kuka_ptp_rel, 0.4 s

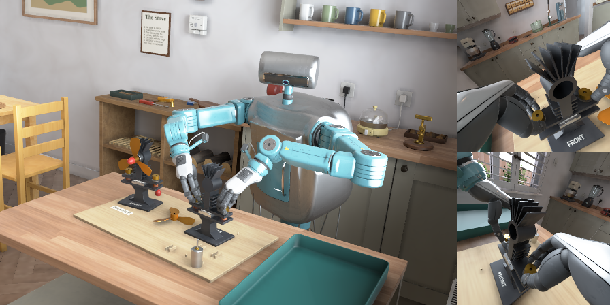R joints 97 6 -80 67 97 -55 15, 559 126 129, -32 28 -90, 65 76 0, 21, tips 15 28 124, 21 63 126, 4 64 125. L joints 106 67 -91 130 55 -71 97, 524 235 127, 12 -32 -94, -93 -37 0, 21, tips 15 -29 125, 21 -65 125, 4 -64 125. Torso joints 199. Base. Camera 1312 1338 707, -55 -78 -29, -83 56 7

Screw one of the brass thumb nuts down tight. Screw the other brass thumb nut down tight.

R: PTP_REL {A1 3.19, A2 3.96, A3 -6.39, A4 13.81, A5 -18.78, A6 4.84, A7 36.28}
R: GRIP(2.8)
R: SET_thumb({thumb_x 1.2, thumb_y 12.6, thumb_z -3.4})
R: SET_index({index_x -0.7, index_y -8.9, index_z -2.9})
R: SET_middle({middle_x 0.5, middle_y -2.4, middle_z -1.0})
L: PTP_REL {A1 -0.16, A2 0.15, A3 -0.04, A4 -0.26, A5 0.11, A6 0.69, A7 -0.84}
L: GRIP(3.8)
L: SET_thumb({thumb_x 1.0, thumb_y -10.0, thumb_z -3.3})
L: SET_index({index_x -0.4, index_y 4.6, index_z -1.2})
L: SET_middle({middle_x 0.1, middle_y 1.1, middle_z -0.9})
